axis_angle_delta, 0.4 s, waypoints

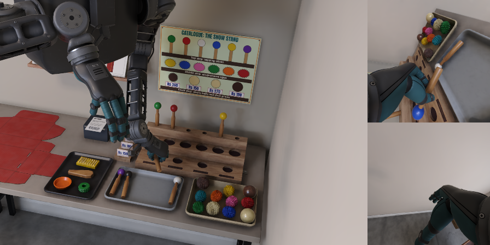R 422 -201 668, 0 0 -100, 100 0 0, 96, tips 15 -12 123, 21 106 124, 4 106 125, -13 107 122. L 29 283 106, -45 25 -86, -69 -71 15, 10, tips 14 -34 125, 18 -60 126, 4 -58 126, -10 -40 66. Base. Camera 1092 -641 1170, -60 60 -53, 68 73 7

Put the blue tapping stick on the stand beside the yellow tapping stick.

right position: 0.0 0.0 0.0
left position: -0.2 10.8 3.8; rotation: 0.66 0.73 -0.15 26.0; gripper: 0.0; thumb: 0.0 -0.6 -0.2; index: 0.0 0.1 0.0; middle: 0.0 0.5 -0.2; ring: 0.0 0.0 0.0
base: 0.0 0.0 0.0
